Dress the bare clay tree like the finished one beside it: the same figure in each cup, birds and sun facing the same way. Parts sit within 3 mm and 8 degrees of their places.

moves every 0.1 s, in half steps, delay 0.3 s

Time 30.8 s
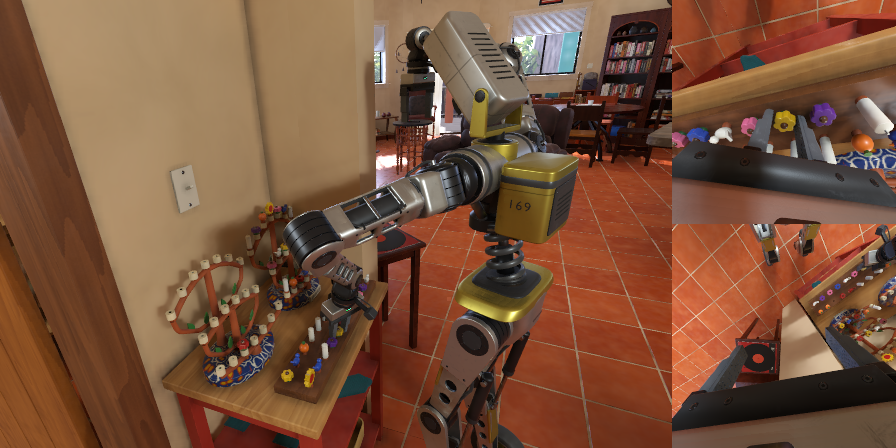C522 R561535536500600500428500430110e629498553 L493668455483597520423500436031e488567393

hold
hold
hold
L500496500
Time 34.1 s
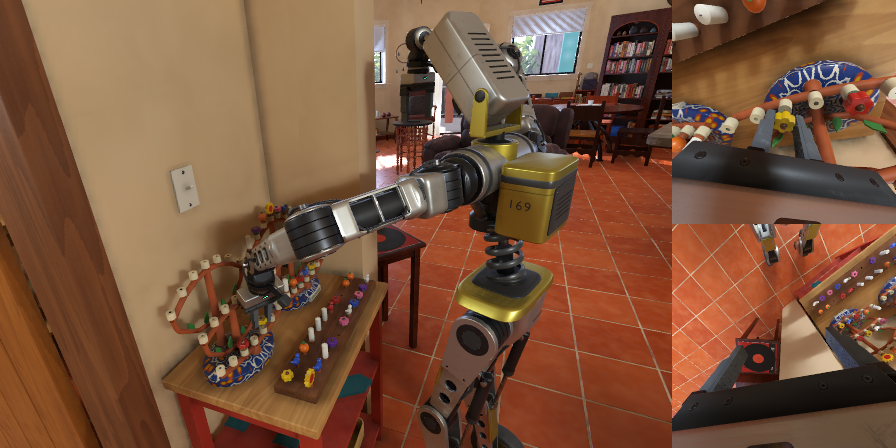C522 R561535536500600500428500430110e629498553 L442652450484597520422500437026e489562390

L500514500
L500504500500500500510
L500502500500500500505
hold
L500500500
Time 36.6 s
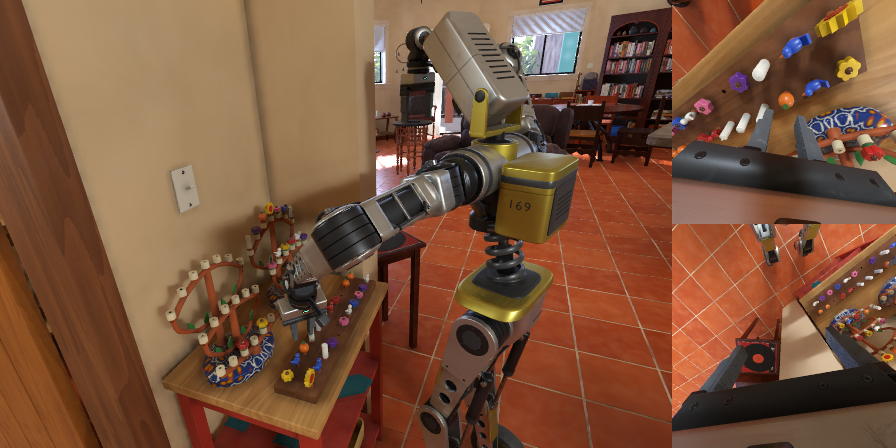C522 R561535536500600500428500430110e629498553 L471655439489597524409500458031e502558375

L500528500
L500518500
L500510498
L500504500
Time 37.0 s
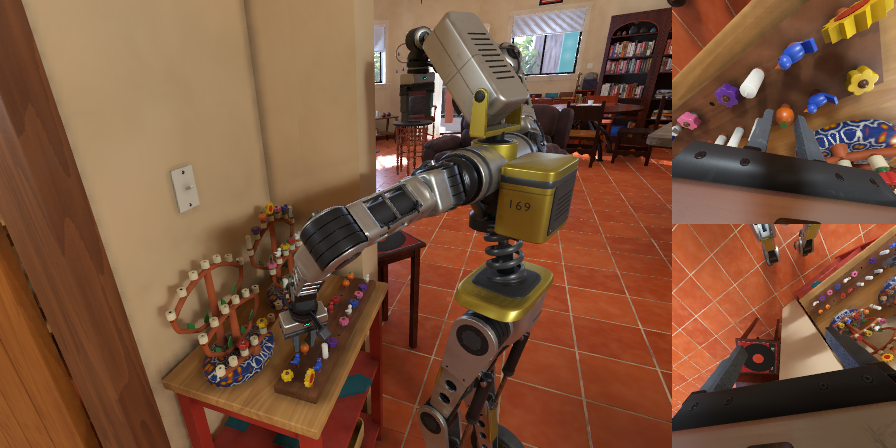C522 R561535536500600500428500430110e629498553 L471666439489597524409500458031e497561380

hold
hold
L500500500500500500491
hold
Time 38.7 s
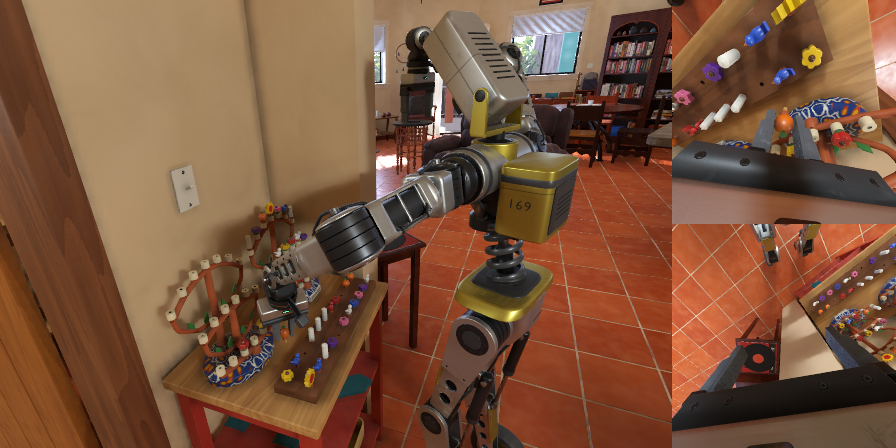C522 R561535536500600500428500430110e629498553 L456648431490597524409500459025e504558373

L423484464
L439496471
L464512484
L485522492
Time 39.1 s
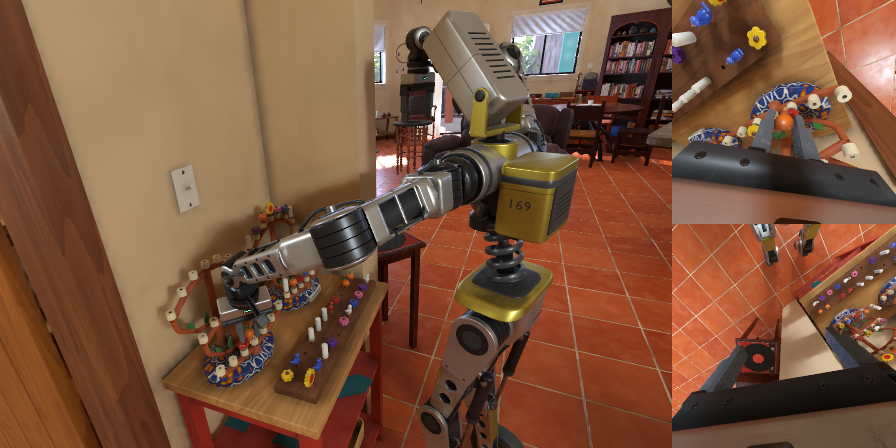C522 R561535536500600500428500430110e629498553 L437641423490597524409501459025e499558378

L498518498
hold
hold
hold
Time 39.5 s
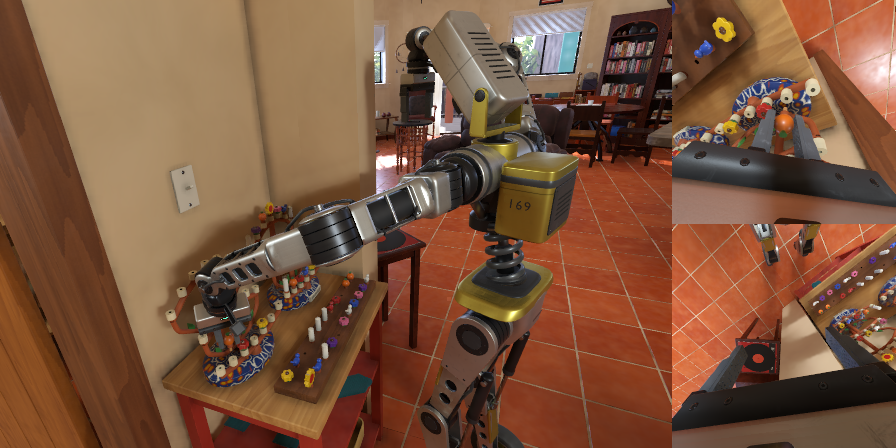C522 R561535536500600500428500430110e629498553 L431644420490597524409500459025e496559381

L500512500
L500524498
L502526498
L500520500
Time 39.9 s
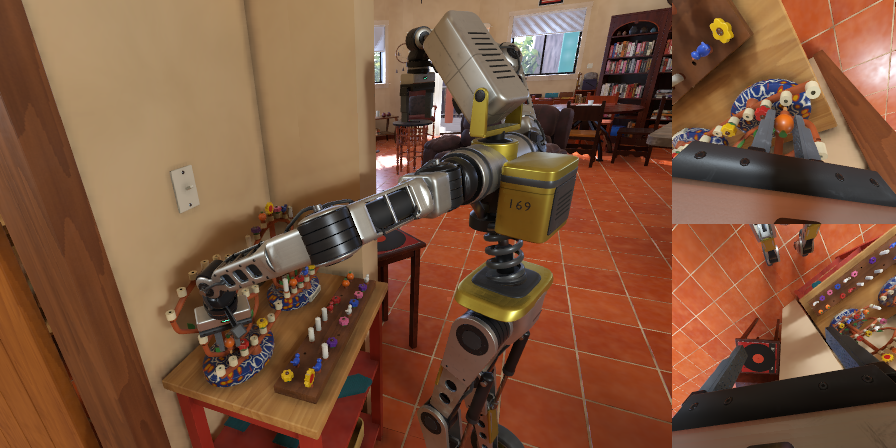C522 R561535536500600500428500430110e629498553 L431645420489597524409500459025e496559381

L500510500
hold
hold
L500500500
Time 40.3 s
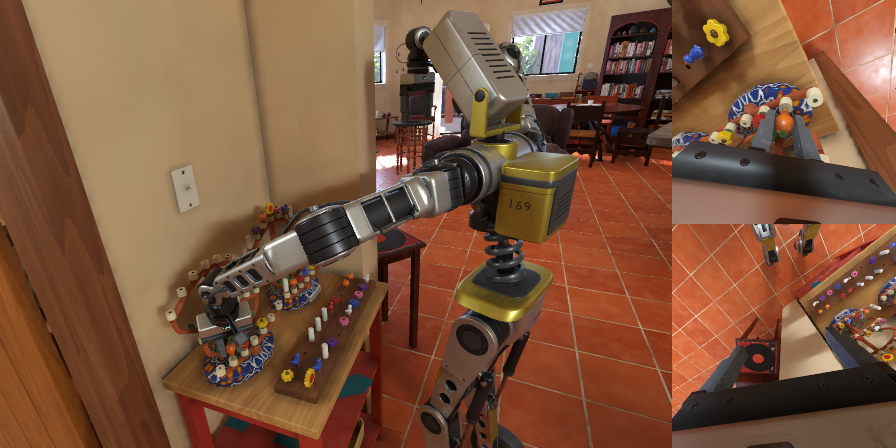C522 R561535536500600500428500430110e629498553 L431650419489597524409500459025e495560383

L500502500
L500508500
L500514500
L500512500
L500506500500500500510
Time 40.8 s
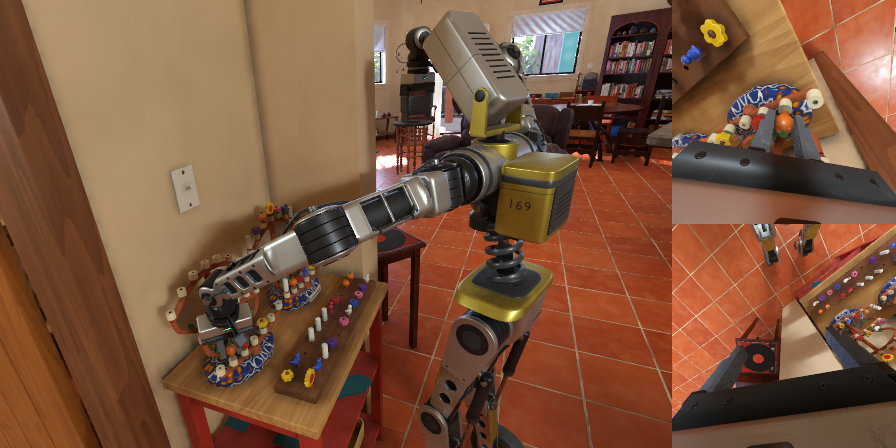C522 R561535536500600500428500430110e629498553 L431650419489597524409500459025e494560383

L500502500500500500506
hold
hold
L500496498
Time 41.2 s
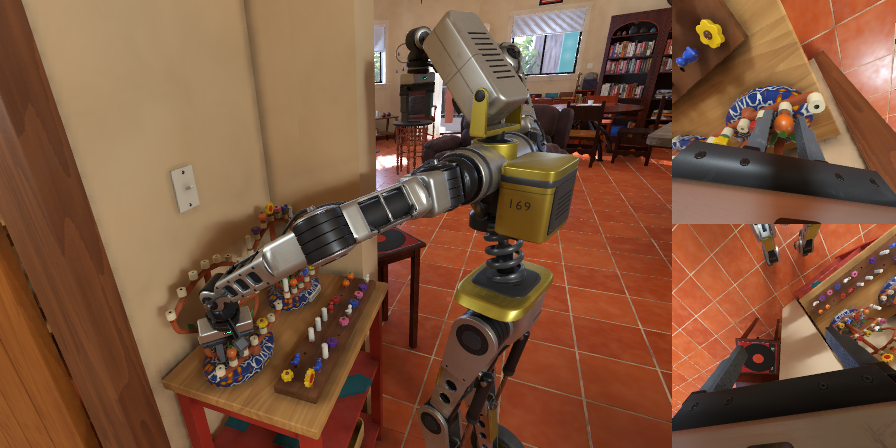C522 R561535536500600500428500430110e629498553 L431652419489597524409500459031e494561384

L503474494
L509450493
L529444515
L548452543502500500500
L561468569
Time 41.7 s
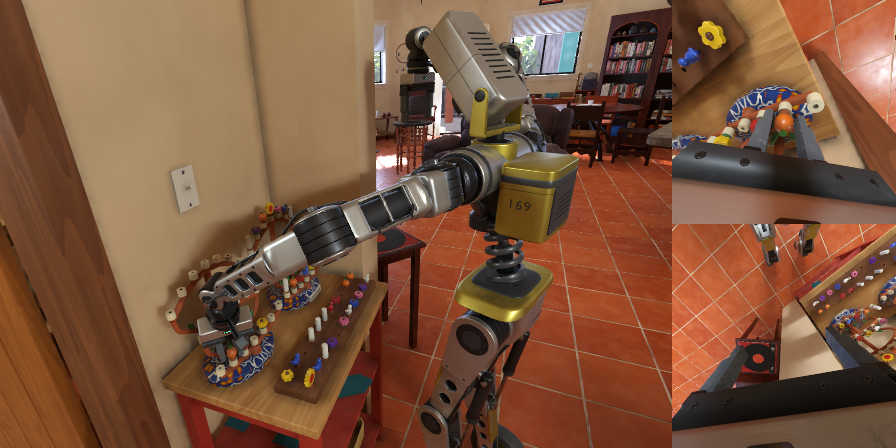C522 R561535536500600500428500430110e629498553 L431648419489597524409500459031e496559381

L568484582502500500500
L571496590504500502500
L571500590506500503500
L571502590506500501500
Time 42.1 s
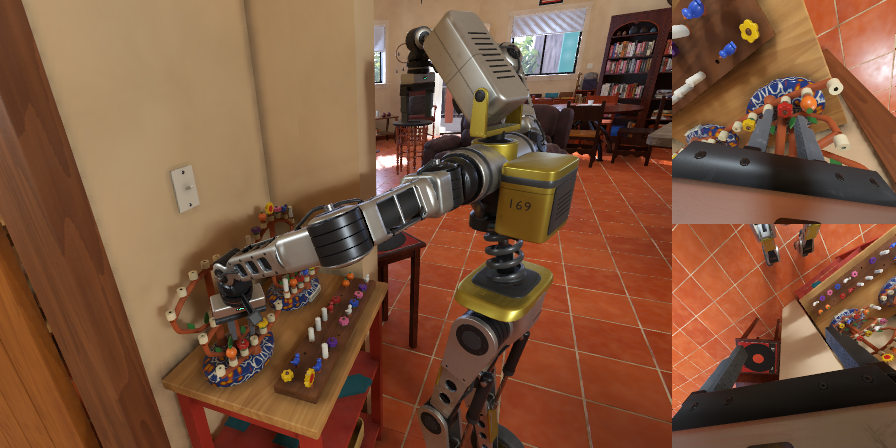C522 R561535536500600500428500430110e629498553 L444639431489596525409500459031e501557376

L571502590506500501500
L571504590506500501500
L569508590506500503500
L569508590508500503500
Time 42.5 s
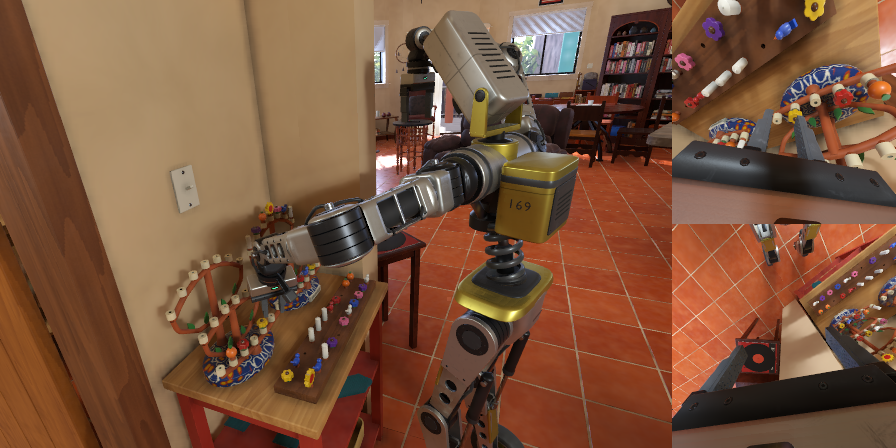C522 R561535536500600500428500430110e629498553 L457639448487595528409500459031e499558378

L569510590508500503500e458512552
L569512590506498501500e453510565
L567512590506498501500
L567514588506500503500
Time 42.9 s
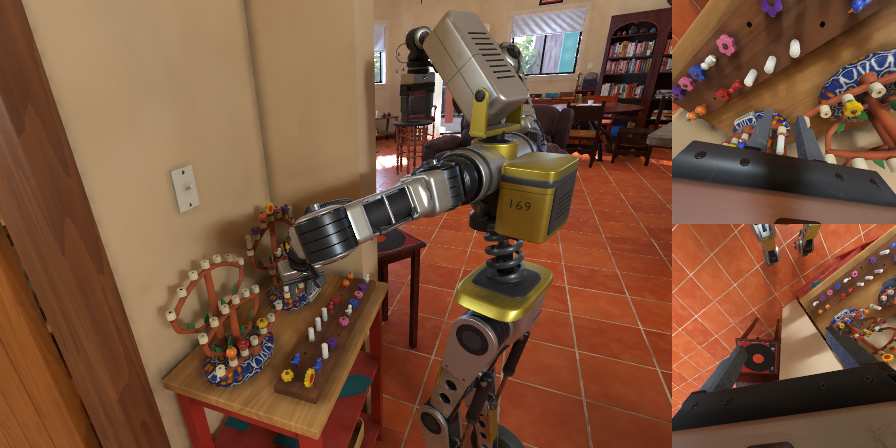C522 R561535536500600500428500430110e629497553 L472641468485593532409500459031e492561387

L567516588
L567520588504500500500
L565522587504498500500
L558526579e487536599
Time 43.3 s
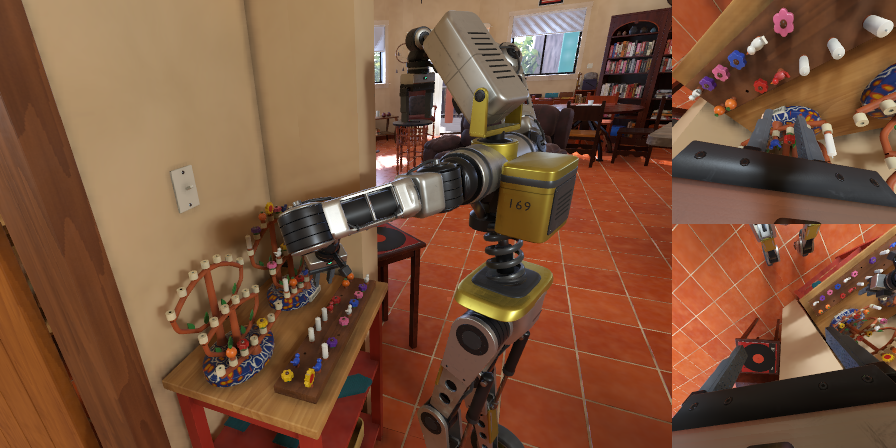C522 R561535536500600500428500430110e629498553 L487644487483592536409499459031e482566405

L545528567502500500500e496530588
L527530549
L511530531502500500500
L502518514
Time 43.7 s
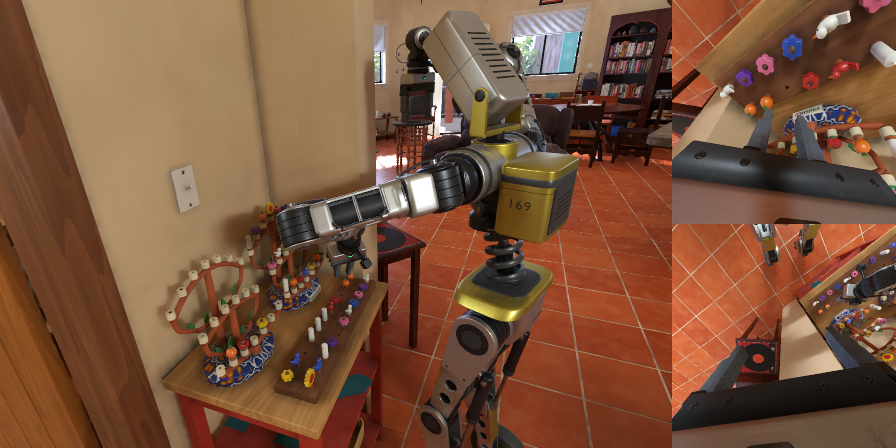C522 R561535536500600500428500430110e629498553 L500649505483591537409500458031e479573426

hold
hold
hold
L493530513
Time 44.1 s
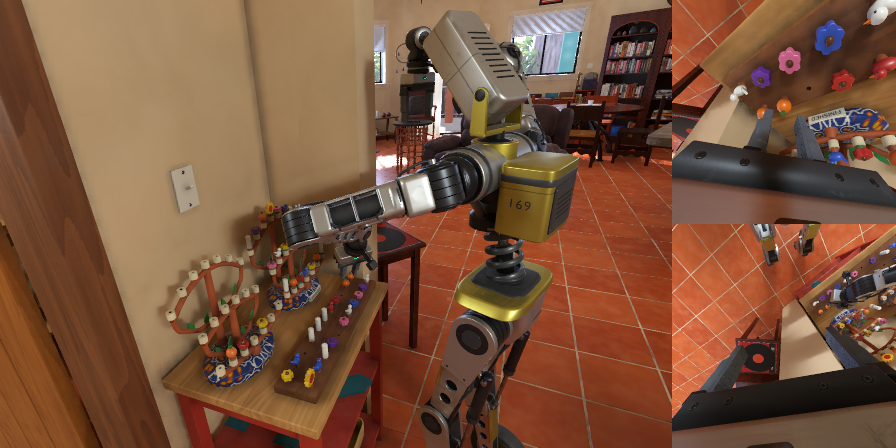C522 R561535536500600500428500430110e629498553 L502654511483591538409500458031e480576431

L487560525
L487560525
L492540517
L495524511
L497516508
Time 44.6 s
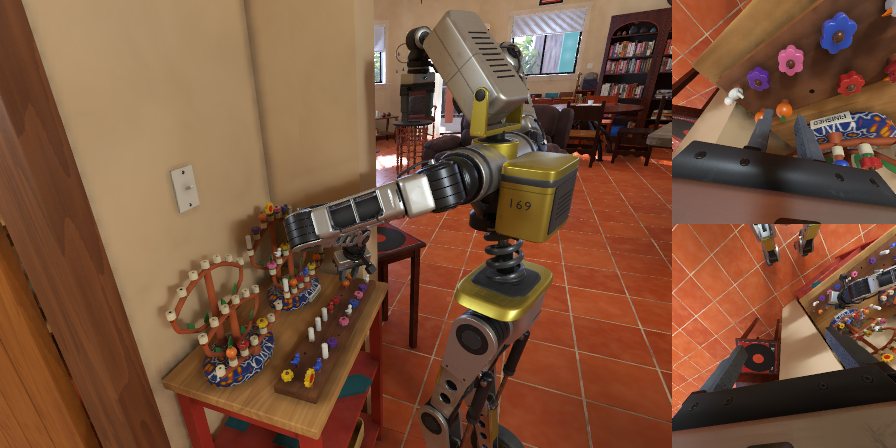C522 R561535536500600500428500430110e629498553 L501662514483591538409500459031e482581435

L500510504
hold
hold
L498500500500500500491
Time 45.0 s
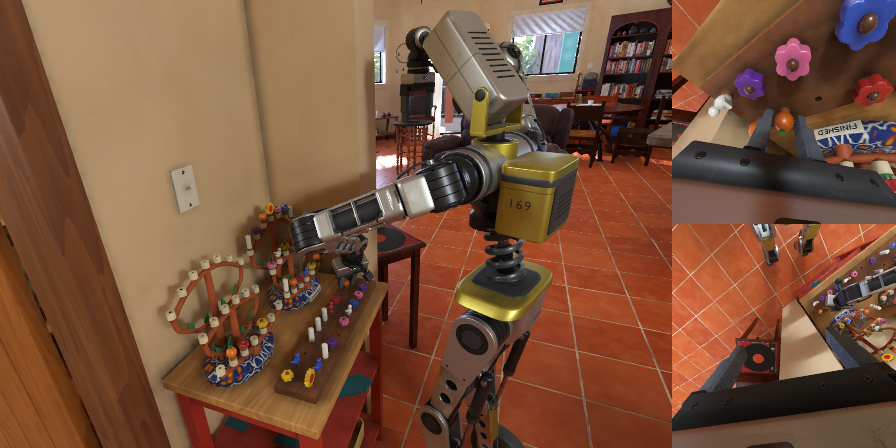C522 R561535536500600500428500430110e629498553 L500667517483591538409500459031e483584437

L498500500
hold
hold
L500496500e498494504
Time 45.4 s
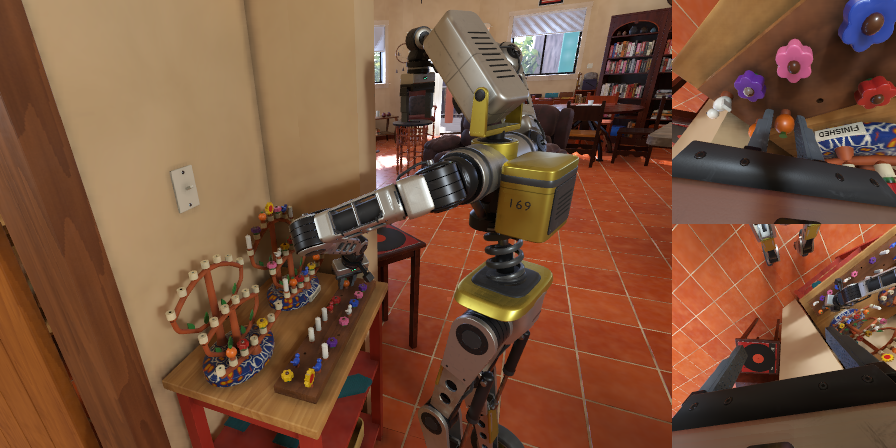C522 R561535536500600500428500430110e629498553 L500667517483591538409500459025e483584437

L500476500e492482499
L498452498e489472491
L486438482e487464470
L469434467e485454450
L451442450e487450430
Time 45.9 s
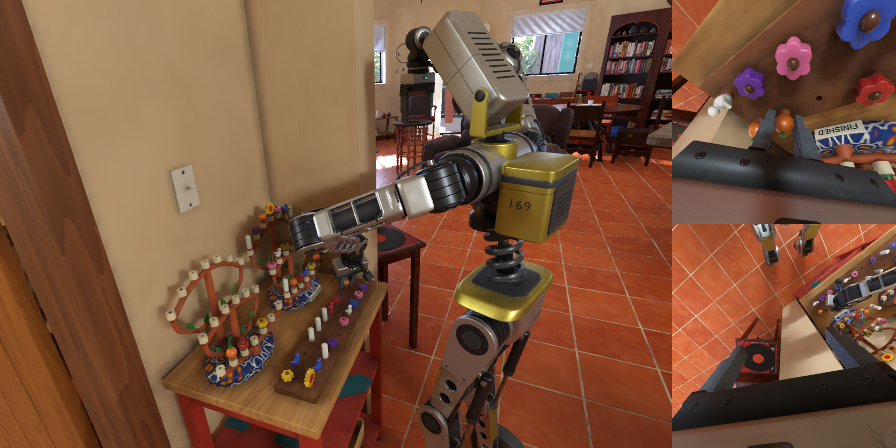C522 R561535536500600500428500430110e629498553 L499664516483591538409500459025e481580437

L440454439
L433464430
L431468428
L431472428
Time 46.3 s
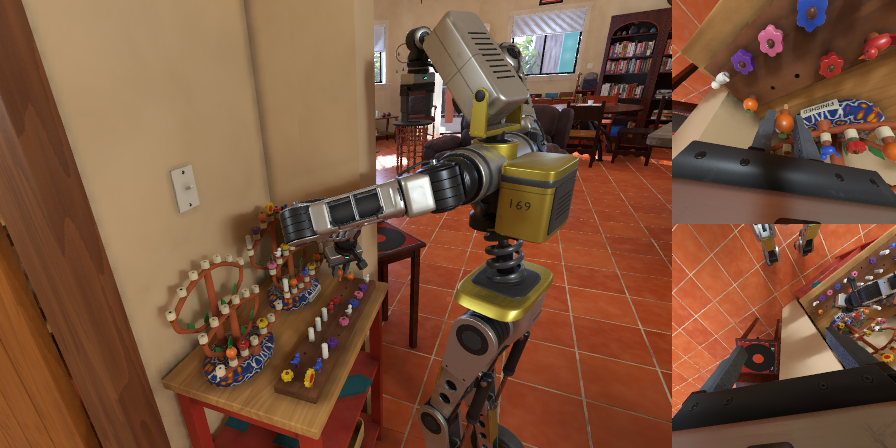C522 R561535536500600500428500430110e629498553 L490650506483591538409500459025e479570423

L431474430
L429478428
L429480428500502502500
L430484426
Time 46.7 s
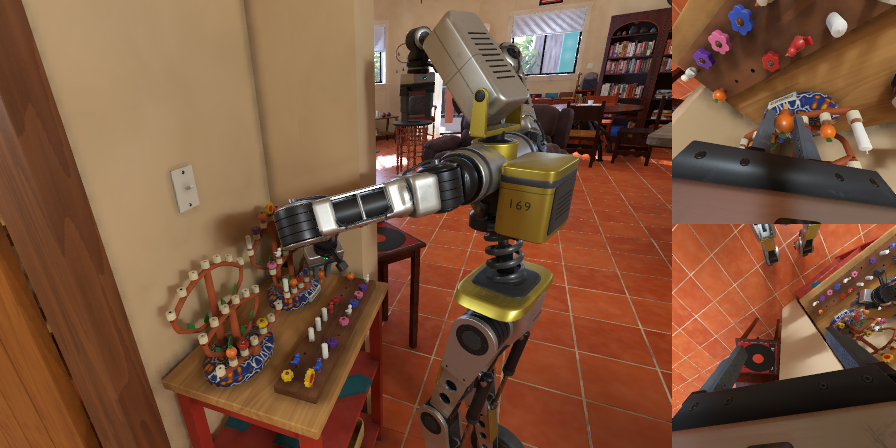C522 R561535536500600500428500430110e629498553 L475643491483591538409500459025e483564404

L430488426
L431492428
L433498432
L444508442
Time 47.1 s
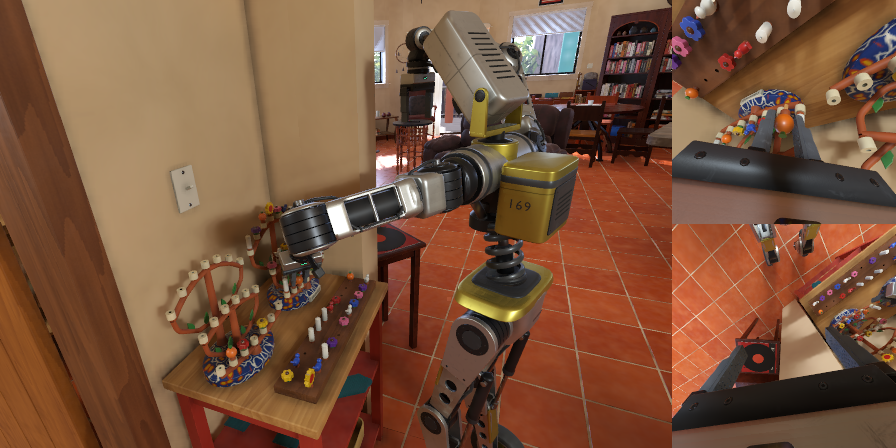C522 R561535536500600500428500430110e629498553 L462640477483591539409500459025e489561391

L457514455
L473522473
L489526489
L498518498
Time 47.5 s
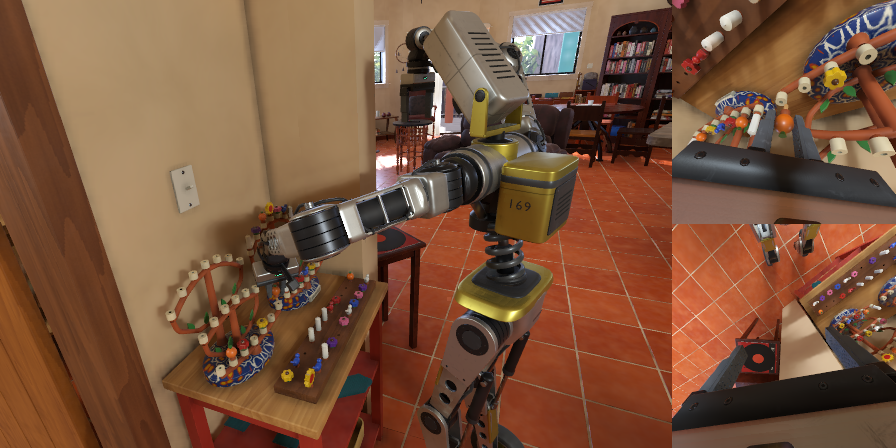C522 R561535536500600500428500430110e629498553 L448641462483591539409500459025e492560386

hold
hold
L500512500
L500524500
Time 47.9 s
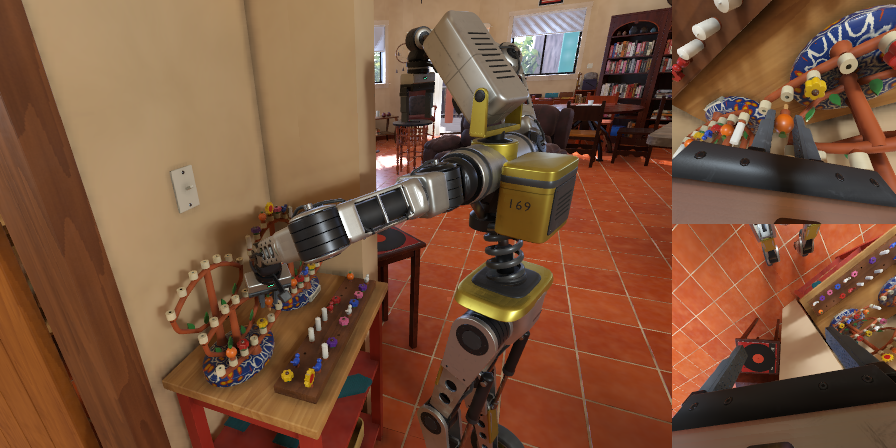C522 R561535536500600500428500430110e629498553 L446644461482591539409500459025e492561387

L500526500
L500518500
L500510500
hold
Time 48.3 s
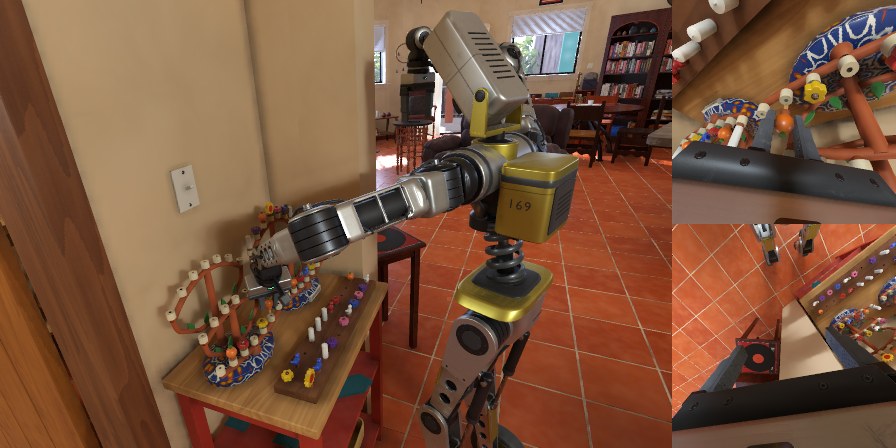C522 R561535536500600500428500430110e629498553 L446648461483591539409500460025e491562388

L500500500
hold
L500500500
L500508500e493498507
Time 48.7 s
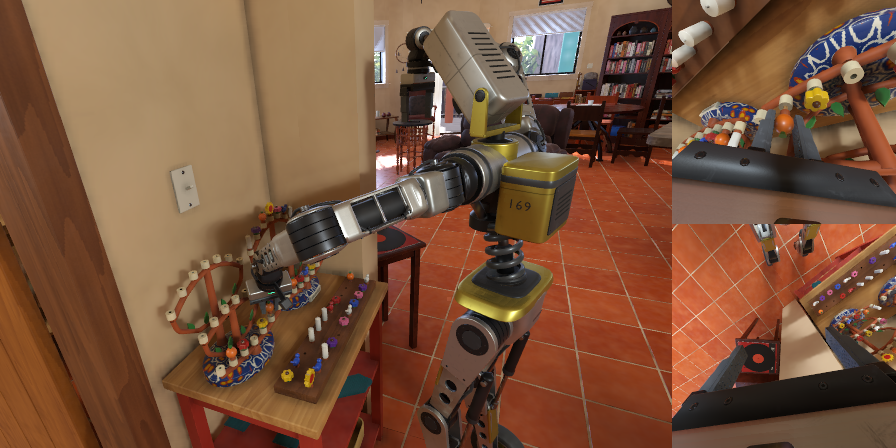C522 R561535536500600500428500430110e629498553 L446650461482591539409500459025e490562389

L500516500e493498509
L500512500
L500506500500500500510
L500500500500500500506
L500500500
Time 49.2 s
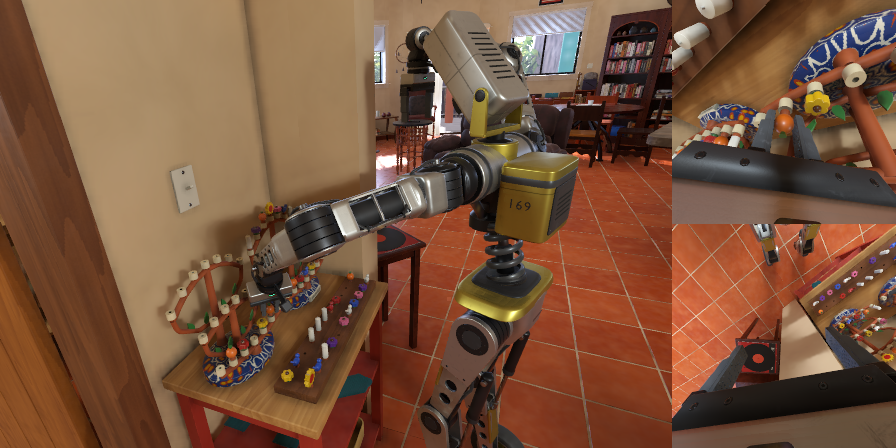C522 R561535536500600500428500430110e629498553 L446652461482591539409499460025e489562390

hold
L500496500
L500478500
L504458498
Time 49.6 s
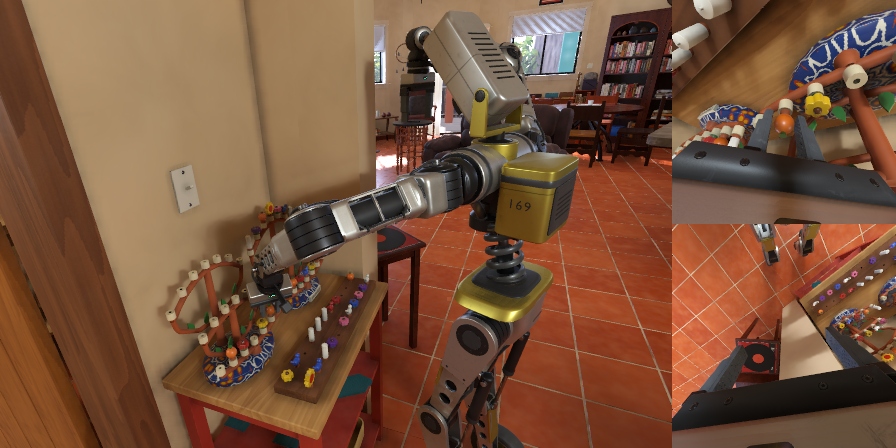C522 R561535536500600500428500430110e629498553 L446652461482591539409499460031e489562390

L521448492500494500500
L538454484500484500500
L553478480500476500500
L557502478500470500500
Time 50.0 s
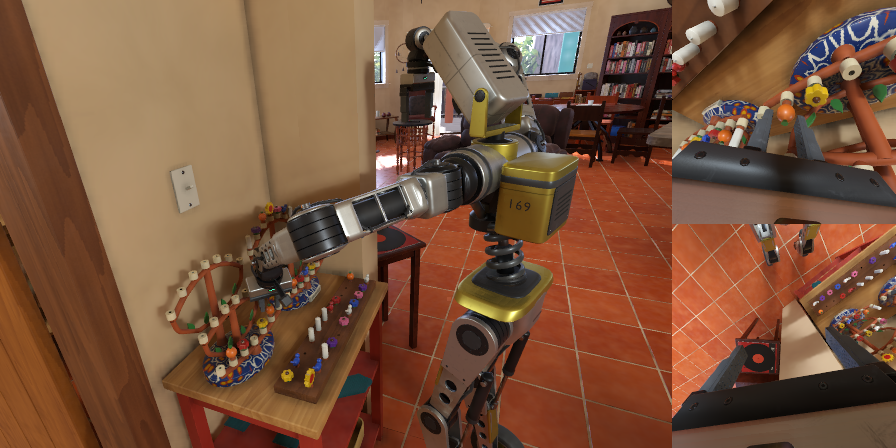C522 R561535536500600500428500430110e629498553 L448644460482591538409499458031e492560386

L555514478500466498500
L551516479500466498489
L551518479500466500500
L551520479500466500500
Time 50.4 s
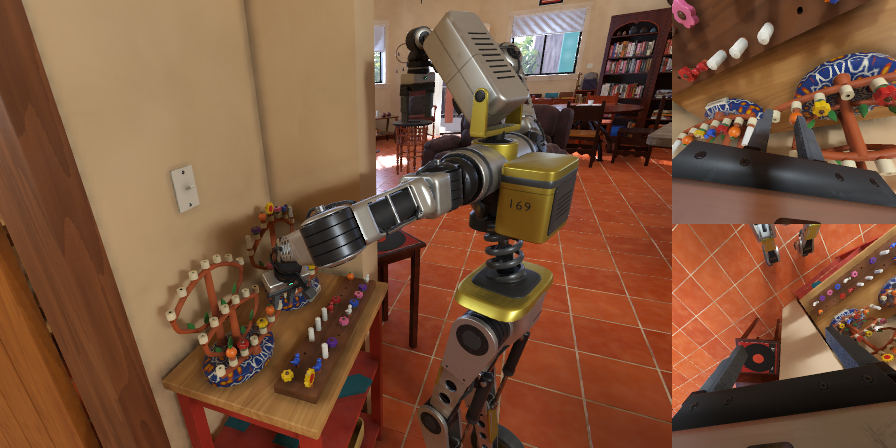C522 R561535536500600500428500430110e629498553 L460643456474591534420499440031e498559378

L551528479502470500500
L546534481502478498500
L531538489500486498500
L513534495
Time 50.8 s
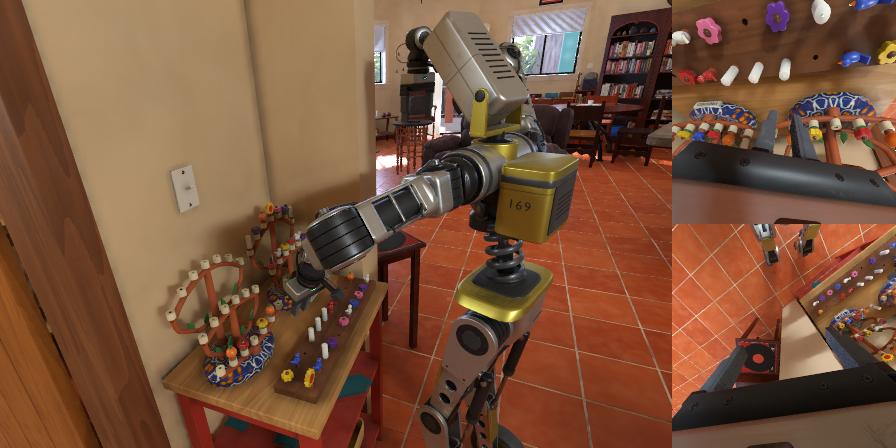C522 R561535536500600500428500430110e629498553 L470647451467590527437499423020e500559377

L502522498
L500506500500498500500
L502500500
hold
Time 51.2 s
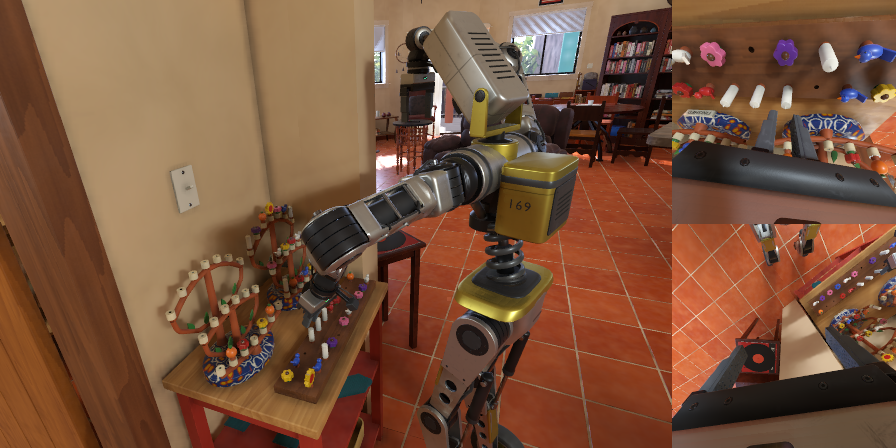C522 R561535536500600500428500430110e629498553 L475654450466591525441500419020e498560379

L500502500
L500514500
L500528500
L500536500
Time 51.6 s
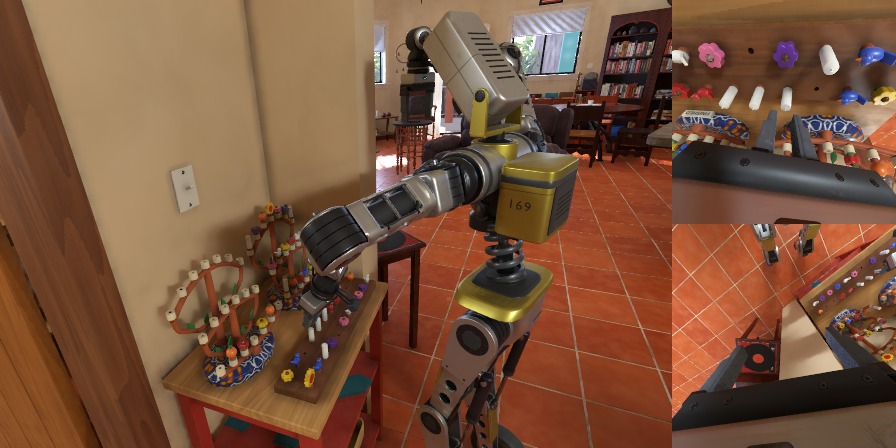C522 R561535536500600500428500430110e629498553 L475654450466591524442500418020e498560379

L500538500
L500530500
L500518500
L500508498
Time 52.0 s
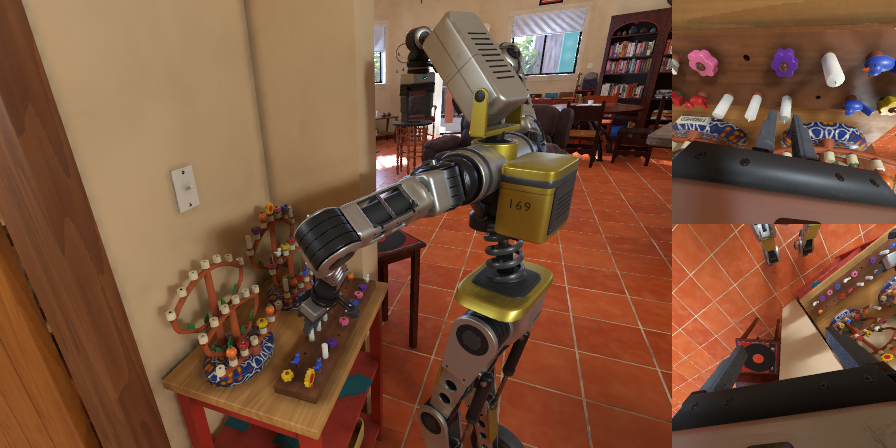C522 R561535536500600500428500430110e629498553 L475661450466591524442500418020e494562383

L500504500
hold
L500500500
L500498500500500500491
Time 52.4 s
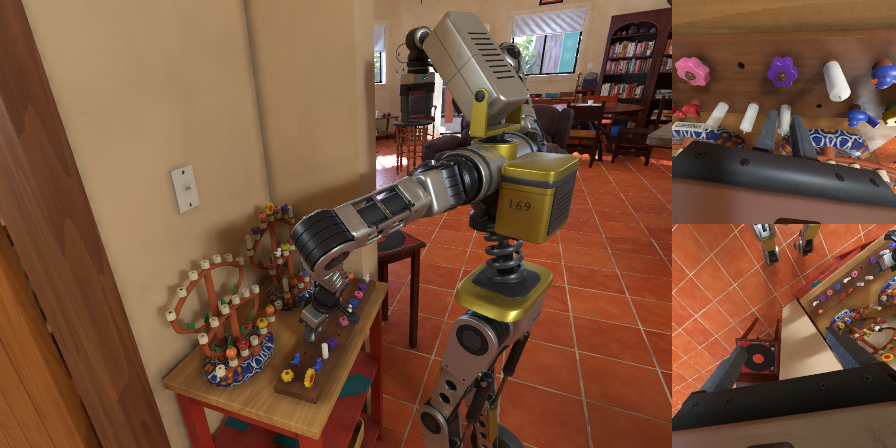C522 R561535536500600500428500430110e629498553 L475664450466591524442500418020e493563385

hold
L500500500
hold
L500496500
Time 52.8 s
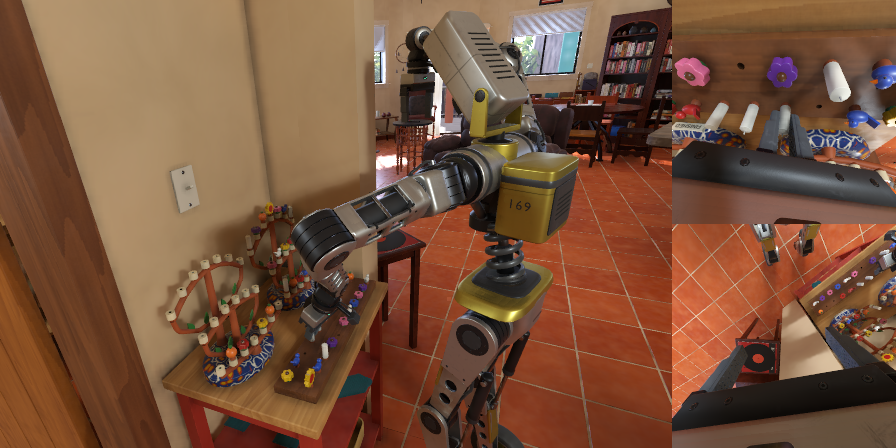C522 R561535536500600500428500430110e629498553 L475664450466591525442500418014e493563385

L500476500
L498454498
L485436488
L469430474
L450436458
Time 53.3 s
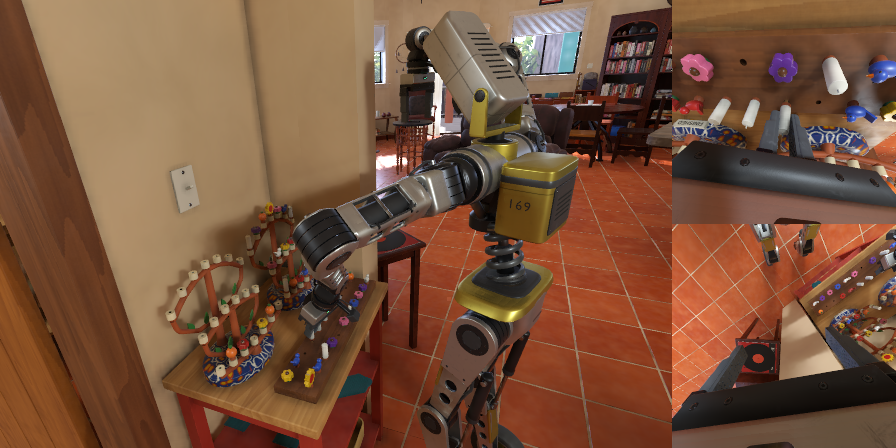C522 R561535536500600500428500430110e629498553 L475659449466591524442500418014e496561382

L437446447
L430456442
L428462440
L426466440e524494482
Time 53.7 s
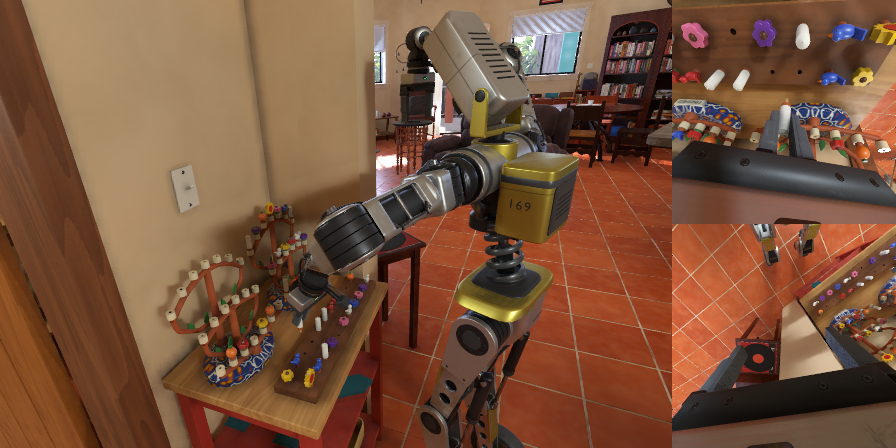C522 R561535536500600500428500430110e629498553 L465645441466591525442500418014e506556371

L426468438
L424472437500502500500
L425478436
L424484437
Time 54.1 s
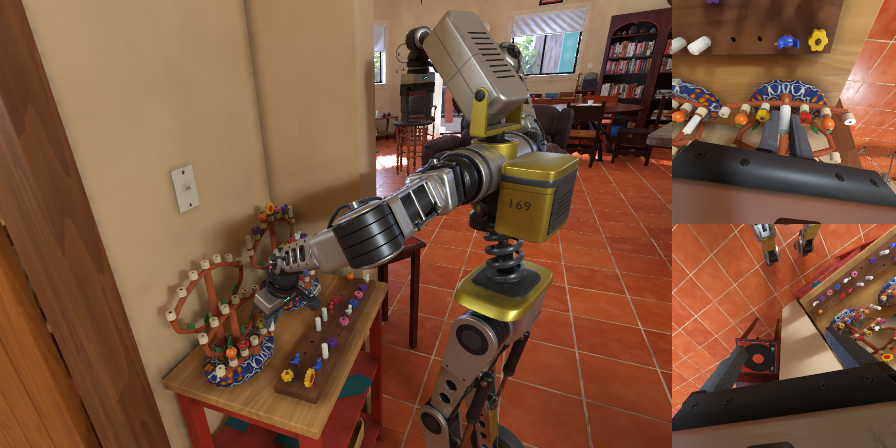C522 R561535536500600500428500430110e629497553 L449637428466591525442500418014e512554368

L428490442
L439500451
L452512461
L472522477
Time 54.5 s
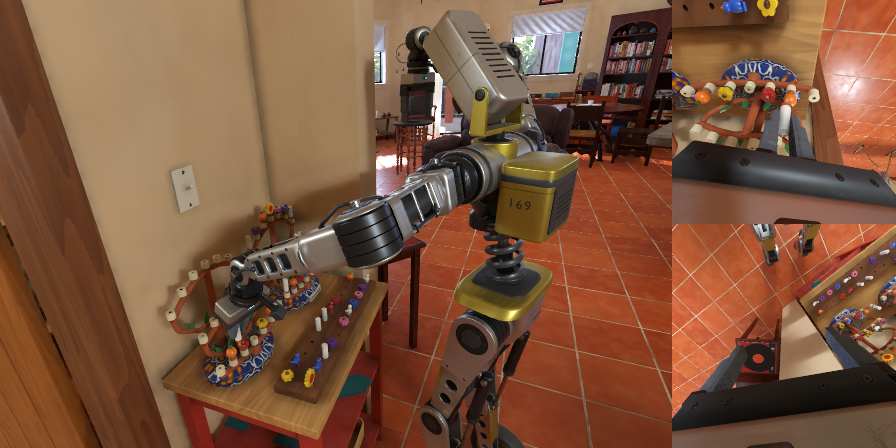C522 R561535536500600500428500430110e629497553 L433633415466591525442501419014e510554369

L489524489
L498516496498500502500
hold
hold
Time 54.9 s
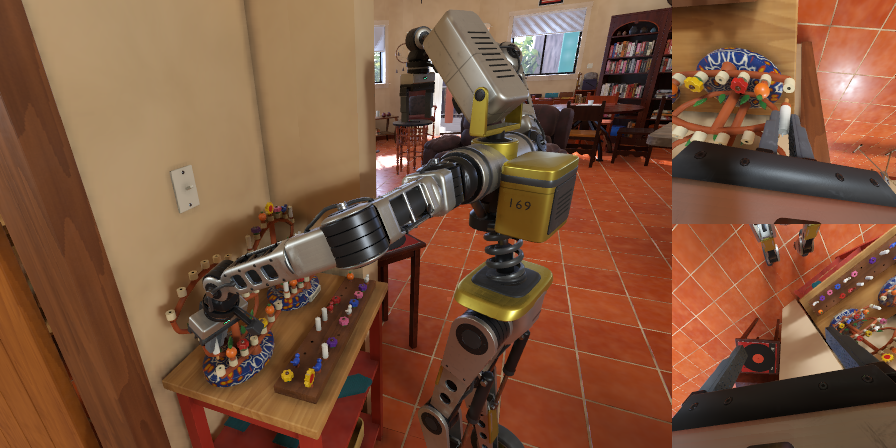C522 R561535536500600500428500430110e629497553 L426638409466591525442500419014e506556372

hold
L502512502
L504522502
L502520500
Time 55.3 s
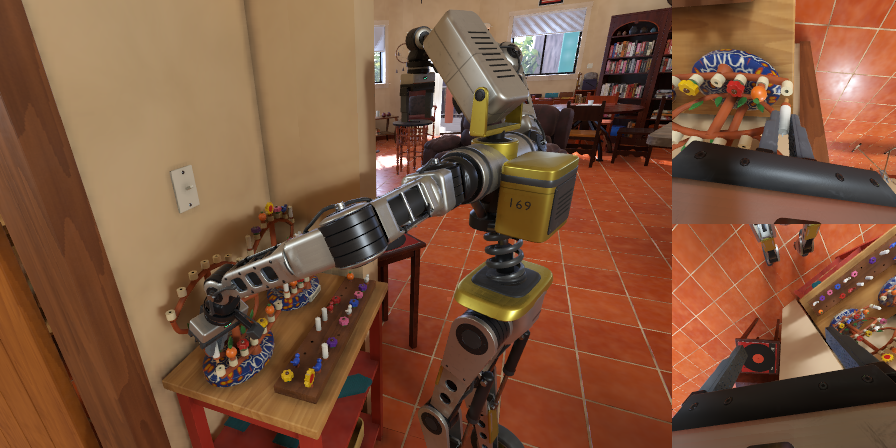C522 R561535536500600500428500430110e629497553 L426638409465591524441499419014e505556372

L500514498
L500512500
L500512502
hold
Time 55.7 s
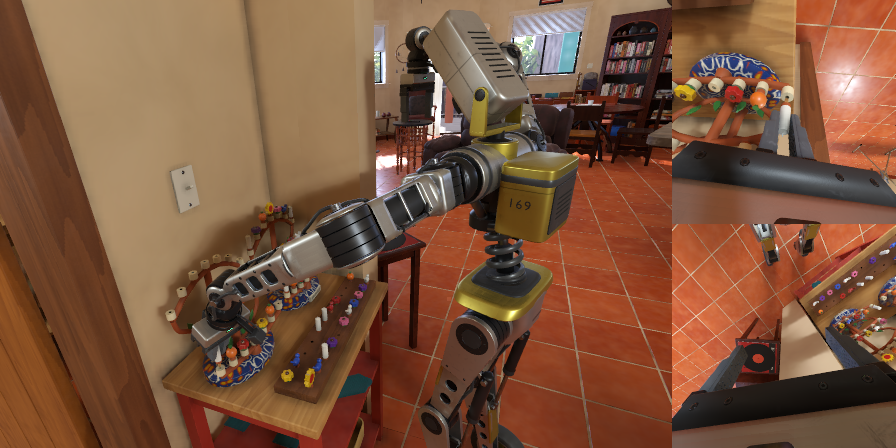C522 R561535536500600500428500430110e629497553 L427642409465591524441499419014e504556373

L500502500
hold
hold
L500508500
